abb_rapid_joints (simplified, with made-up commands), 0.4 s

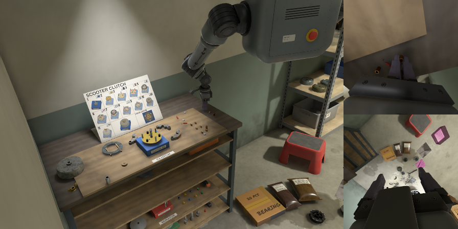R joints -46 124 18 98 -55 18 123, 453 -486 361, 0 0 -100, 0 -100 0, 94. L joints 38 16 -53 47 -59 -44 -7, 501 176 30, 0 1 -100, 99 -16 0, 11. Torso joints 650. Base. Camera -985 657 899, 85 -15 -50, -21 -98 -7
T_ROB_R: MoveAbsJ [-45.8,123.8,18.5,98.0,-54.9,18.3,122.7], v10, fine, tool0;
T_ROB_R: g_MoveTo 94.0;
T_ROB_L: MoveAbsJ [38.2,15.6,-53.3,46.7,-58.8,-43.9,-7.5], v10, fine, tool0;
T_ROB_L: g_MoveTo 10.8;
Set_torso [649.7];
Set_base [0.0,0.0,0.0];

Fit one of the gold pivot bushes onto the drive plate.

T_ROB_L: MoveAbsJ [30.8,29.4,-48.8,67.9,-68.4,-44.8,1.6], v300, fine, tool0;
T_ROB_L: g_MoveTo 0.3;
